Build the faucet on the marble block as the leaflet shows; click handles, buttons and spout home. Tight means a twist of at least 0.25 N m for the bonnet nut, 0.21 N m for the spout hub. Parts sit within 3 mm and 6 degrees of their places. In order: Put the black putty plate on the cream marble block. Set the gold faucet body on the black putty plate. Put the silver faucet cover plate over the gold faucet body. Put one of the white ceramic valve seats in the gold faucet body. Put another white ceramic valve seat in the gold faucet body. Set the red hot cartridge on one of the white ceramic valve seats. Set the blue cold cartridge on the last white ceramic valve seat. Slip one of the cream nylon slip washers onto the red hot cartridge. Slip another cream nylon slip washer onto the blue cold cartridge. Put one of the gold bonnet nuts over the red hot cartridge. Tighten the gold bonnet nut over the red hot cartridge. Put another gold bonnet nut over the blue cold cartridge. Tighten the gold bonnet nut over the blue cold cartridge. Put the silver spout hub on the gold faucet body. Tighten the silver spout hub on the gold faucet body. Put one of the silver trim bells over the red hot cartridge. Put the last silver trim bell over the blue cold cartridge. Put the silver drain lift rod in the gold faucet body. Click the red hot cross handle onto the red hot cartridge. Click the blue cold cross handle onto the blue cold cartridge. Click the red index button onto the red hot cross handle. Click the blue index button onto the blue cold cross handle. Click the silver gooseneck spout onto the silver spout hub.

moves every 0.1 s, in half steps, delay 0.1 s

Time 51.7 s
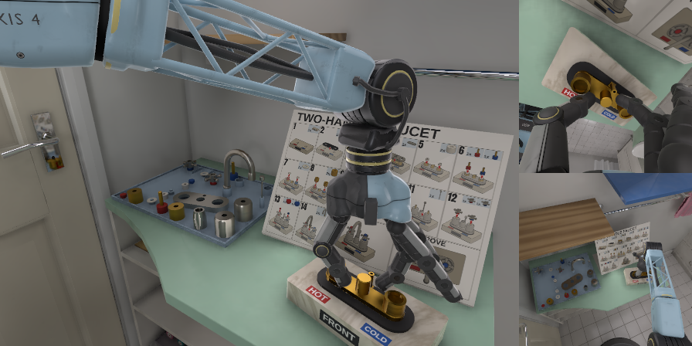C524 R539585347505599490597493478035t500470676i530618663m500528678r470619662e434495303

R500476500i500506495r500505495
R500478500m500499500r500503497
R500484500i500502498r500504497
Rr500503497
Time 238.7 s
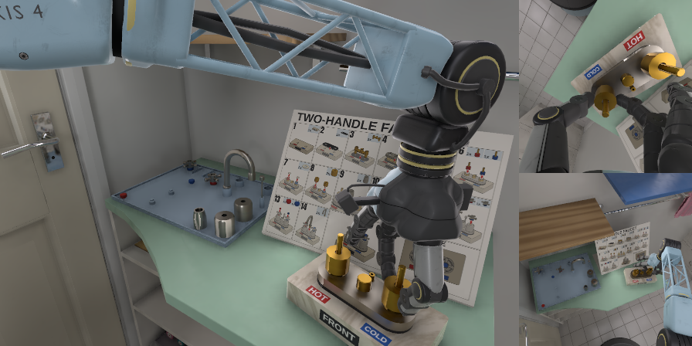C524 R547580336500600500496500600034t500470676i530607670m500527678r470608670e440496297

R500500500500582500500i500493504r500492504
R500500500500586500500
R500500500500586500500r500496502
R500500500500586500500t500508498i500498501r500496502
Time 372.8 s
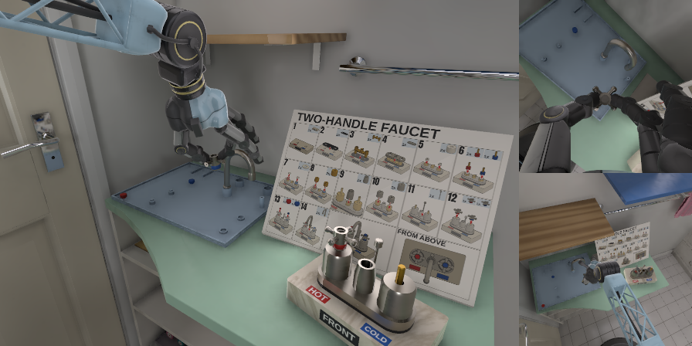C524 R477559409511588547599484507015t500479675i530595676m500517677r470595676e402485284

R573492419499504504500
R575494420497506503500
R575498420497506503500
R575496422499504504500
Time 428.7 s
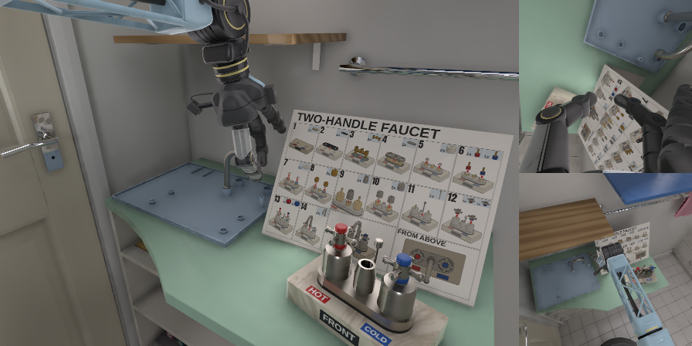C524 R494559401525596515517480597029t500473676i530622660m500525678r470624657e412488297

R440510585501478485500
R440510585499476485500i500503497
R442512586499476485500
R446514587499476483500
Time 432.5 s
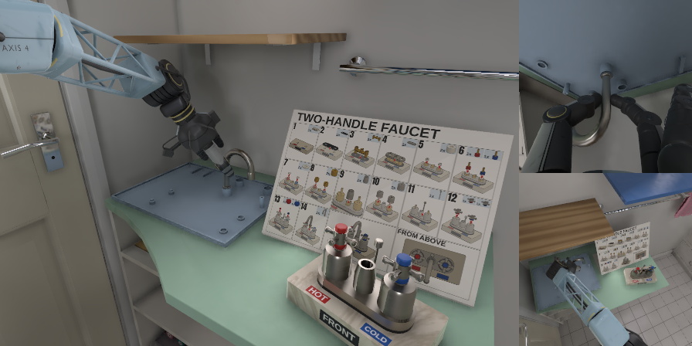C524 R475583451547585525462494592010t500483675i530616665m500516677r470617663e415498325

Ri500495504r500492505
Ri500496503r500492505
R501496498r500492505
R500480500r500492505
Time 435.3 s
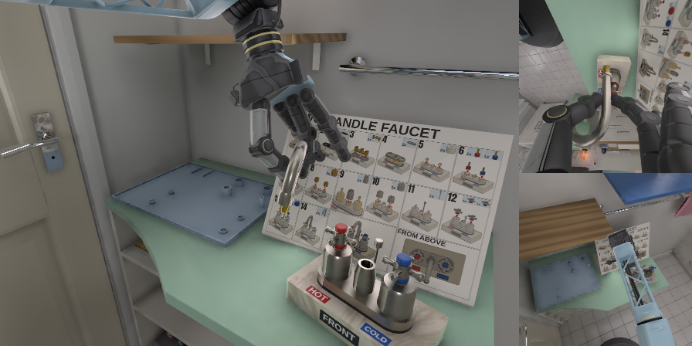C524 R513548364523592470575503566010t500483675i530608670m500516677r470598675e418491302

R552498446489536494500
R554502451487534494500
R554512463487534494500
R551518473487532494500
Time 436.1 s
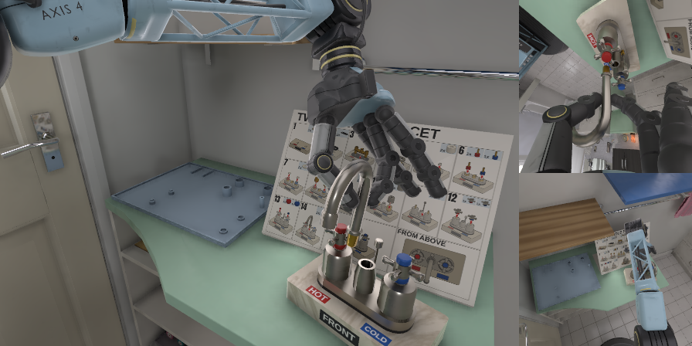C524 R536552347508585447598502519010t500483675i530608670m500516677r470598675e438502317

R517524499497508497500
R508514501
hold
hold
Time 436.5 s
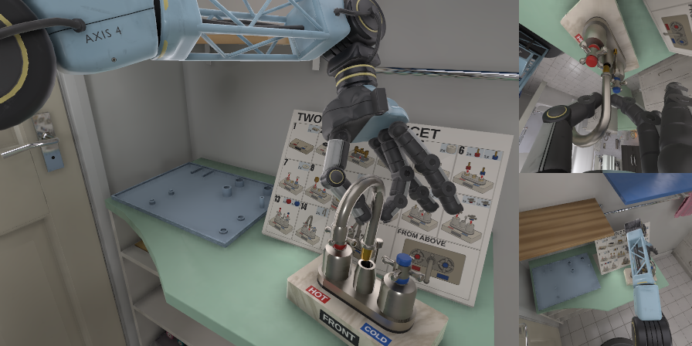C524 R539556347507583445599501514010t500483675i530608670m500516677r470598675e440504319

hold
hold
R499500497499500497500
R497502495496496492500
R495504496496496492500
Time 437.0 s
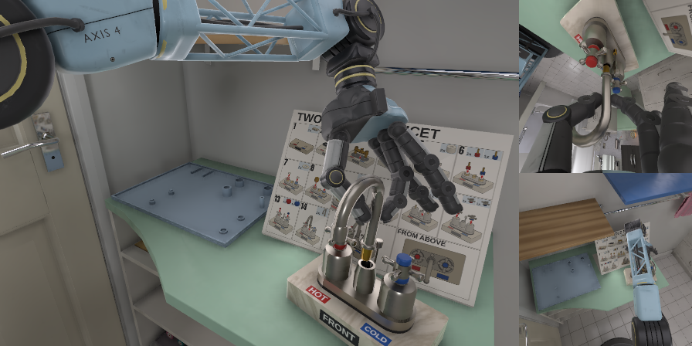C524 R539556347508583444599500514010t500483675i530608670m500516677r470598675e438503319

R496506499
R500512500
R500512500
R500510500
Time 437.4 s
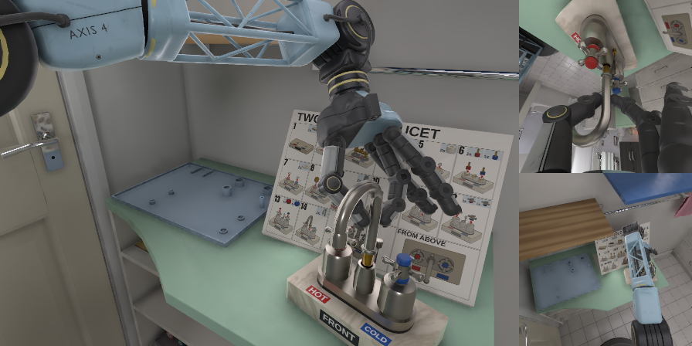C524 R538558347511582444599497516010t500483675i530608670m500516677r470598675e437502318

R500510500
R500510500
R500510500
R500510500
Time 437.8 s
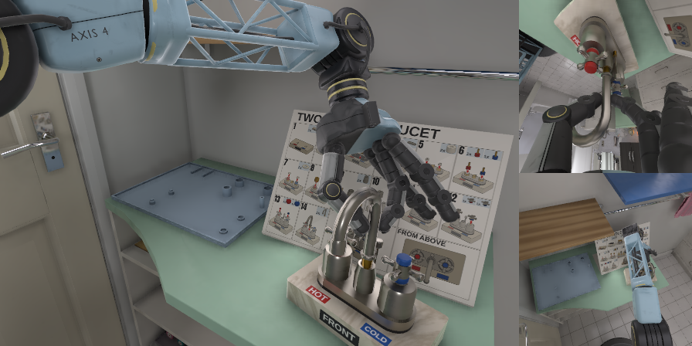C524 R538560347511582444599497516010t500483675i530608670m500516677r470598675e437502319

R500510500
R500510500
R500510500
R498510499
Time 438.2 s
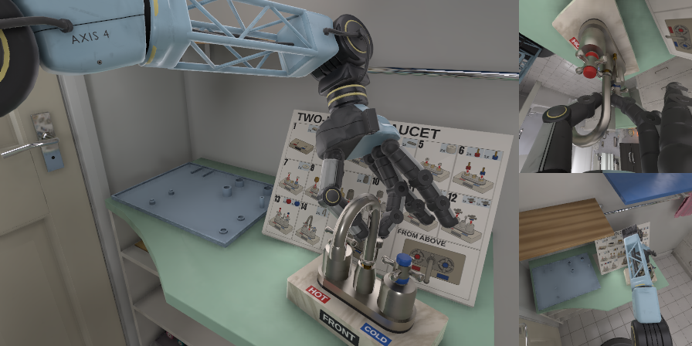C524 R538563347511582444599497516010t500483675i530608670m500516677r470598675e437502319

hold
R500498500
hold
hold
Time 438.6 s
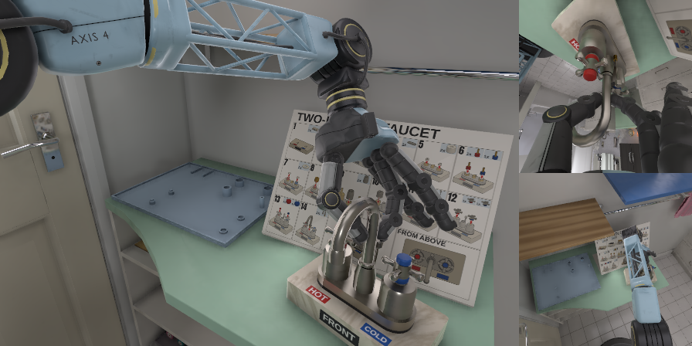C524 R538564347511582444599497516010t500483675i530608670m500516677r470598675e437502319

R500500500
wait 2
R500504500t500526487m500457474
R500508500
R500512500
R500518500
R500520500
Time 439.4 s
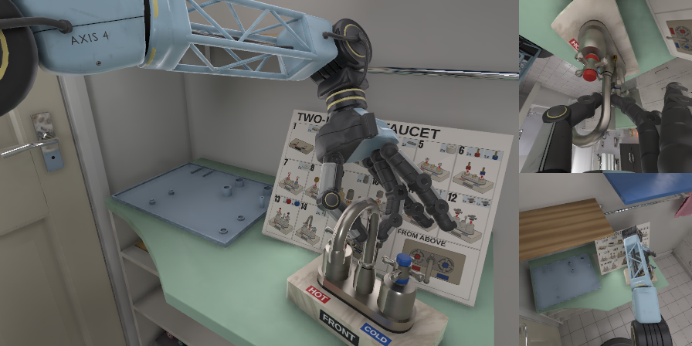C524 R538564347512582444599497516010t500483675i530608670m500516677r470598675e437502319

R500520500t500527486m500458475
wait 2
R502512501
R502506501
R500500500
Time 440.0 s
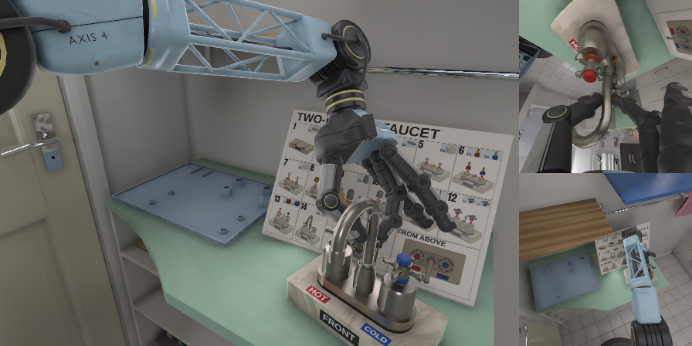C524 R538564347512582444599497516009t500484674i530608670m500517677r470598675e437502319

R500496500
R500496500
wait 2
Rt500514494m500477490
Rt500501500m500499500
Rt500499500m500501500
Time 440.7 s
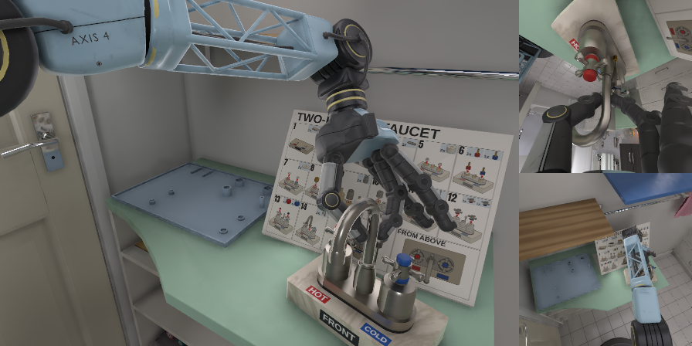C524 R538564347511582444599497516012t500482675i530608670m500517678r470598675e437502319

hold
Rt500500499
Rt500499499m500500499
Rt500495499i500501499m500504499r500502499
Rt500492500i500508494m500506500r500514492
Rt500493501i500507495r500520487
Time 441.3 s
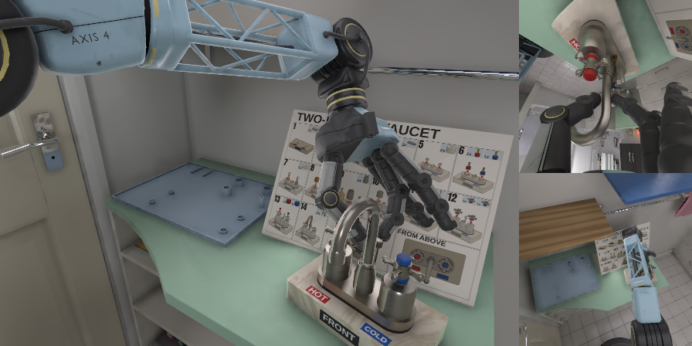C524 R538563347511582444599497516019t500479675i530607671m500521677r470599675e437502319

Rt500496501i500514489r500517488
R500496506503500499500r500513490
R499486515506500500500i500509493r500508493
R496476524512500502500i500509492r500505495
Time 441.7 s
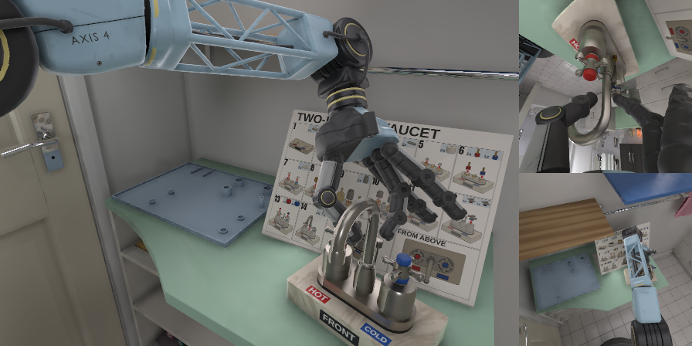C524 R538563348512582445599497516028t500474675i530617663m500525678r470621660e437502319

R494468532518500504500i500505496r500502498
R492458531526500504500i500503497r500505496
R491448527532500506500r500505496
R488444517534500507500
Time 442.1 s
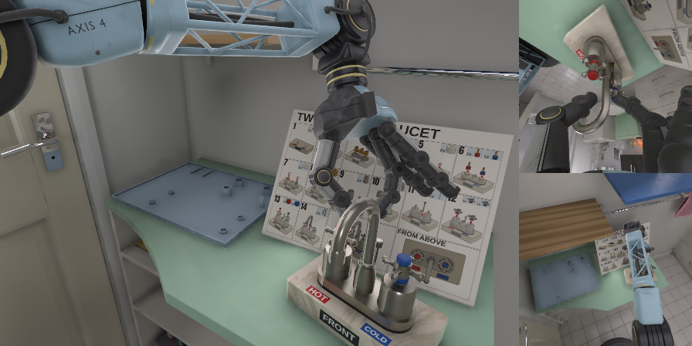C524 R537555354509590458599497516028t500473675i530624658m500525678r470623659e437501316

R488444511535500508500
R487444506535500508500r500501499
R489444503534500507500
R489450503529500508500
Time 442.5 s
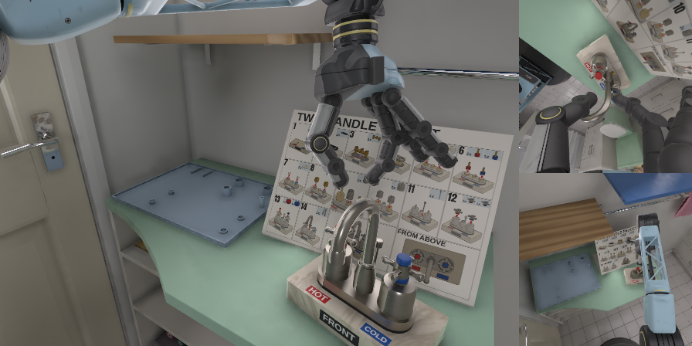C524 R534543357504598482599498515028t500473675i530624657m500525678r470623658e436498308

R491456501525500506500
R493464502520502504500
R494468500514502503500
R497478501508500503500
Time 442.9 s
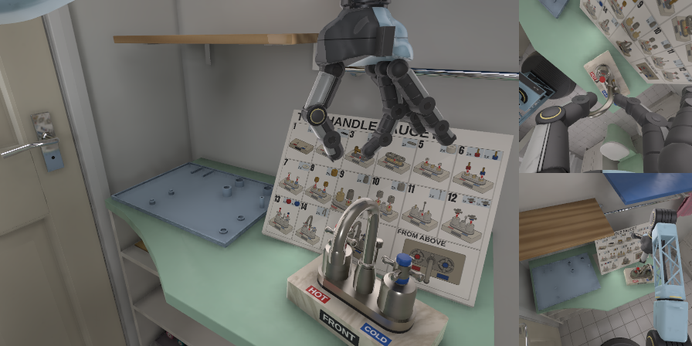C524 R532534358501600498599499515028t500473675i530624657m500525678r470623658e436496304

hold
R500498500
hold
hold
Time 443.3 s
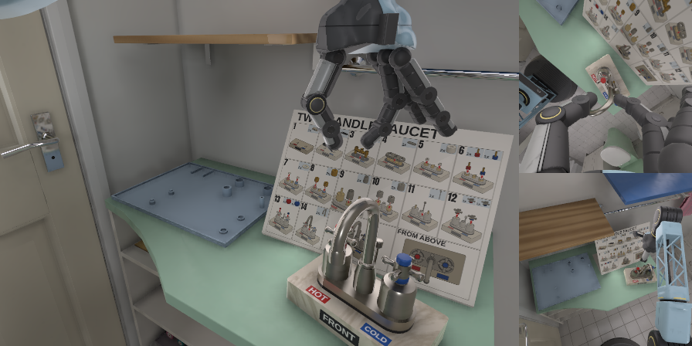C524 R532532358500600500599500515028t500473675i530624657m500525678r470623658e436496303

hold
hold
hold
hold
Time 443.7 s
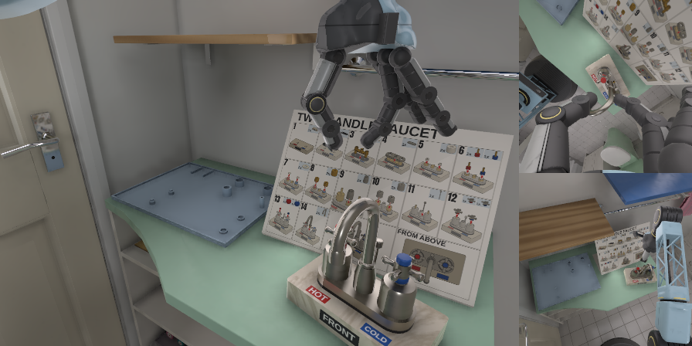C524 R532532358500600500599500515028t500473675i530624657m500525678r470623658e436497303

hold
hold
hold
hold
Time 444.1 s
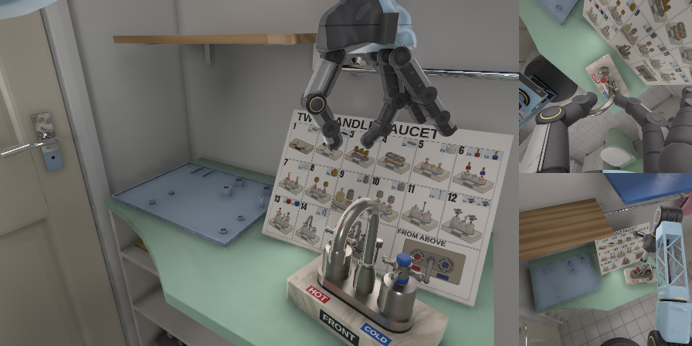C524 R532532358500600500599500515028t500473675i530624657m500525678r470623658e436497303

done
